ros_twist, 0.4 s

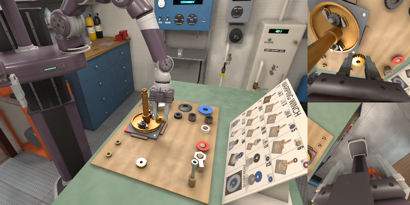R 344 -67 292, 0 0 -100, 0 -100 0, 94. L 409 420 104, 18 -19 -97, 72 70 0, 37. Base. Camera 910 112 548, -74 41 -53, 50 87 -3

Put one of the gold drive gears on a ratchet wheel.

right_twist: {linear: {x: 0.001, y: -0.001, z: 0.000}, angular: {x: 0.00, y: 0.00, z: 0.00}}
right_gripper: {position: 0.094}
left_twist: {linear: {x: -0.186, y: 0.079, z: 0.026}, angular: {x: -0.02, y: 0.00, z: 0.54}}
left_gripper: {position: 0.027}
cmd_vel: {linear: {x: 0.000, y: 0.000}, angular: {z: 0.000}}
